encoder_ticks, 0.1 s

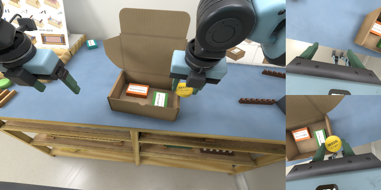R joints 148 29 -103 114 99 -81 90, 473 -97 1002, 24 -2 -97, -13 -99 -1, 50. L joints 151 62 -102 128 100 -89 65, 428 265 1019, 21 0 -98, 0 -100 0, 94. Torso joints 369. Base. Camera 206 7 1267, 66 5 -75, 8 -100 0
3731,2382,875,3346,3170,1131,3069,50,3769,2750,892,3503,3190,1038,2790,94,369,0,0,2048

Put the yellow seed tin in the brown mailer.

3721,2270,889,3267,3185,1136,3103,48,3769,2751,892,3504,3190,1038,2790,94,369,0,0,2048
